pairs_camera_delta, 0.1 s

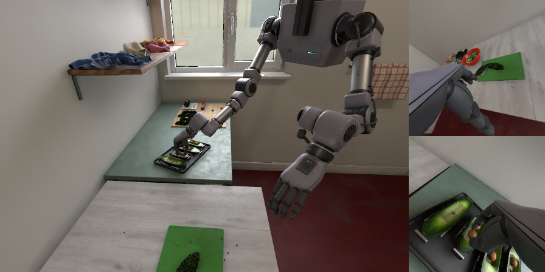R -123 89 1171, 3 88 48, -95 -13 29, 8, tips 14 30 124, 22 62 126, 5 44 64, -12 42 56, -28 40 51. L 231 173 583, 3 88 47, 86 -26 44, 96, tips 15 12 123, 26 -105 124, 5 -106 125, -16 -106 122, -40 -102 103. Base. Camera 674, -3 -88 -47

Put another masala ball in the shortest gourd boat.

R: position x=+0 y=+0 z=+0 grip=+2 thumb thumb_x=+0 thumb_y=-3 thumb_z=+0 index index_x=+0 index_y=+2 index_z=+0 middle middle_x=+0 middle_y=+0 middle_z=+0 ring ring_x=+0 ring_y=+0 ring_z=+0 little little_x=+0 little_y=+0 little_z=+1 | L: position x=+0 y=+0 z=+0 | base forward=+0 left=+0 turn_left=+0.0
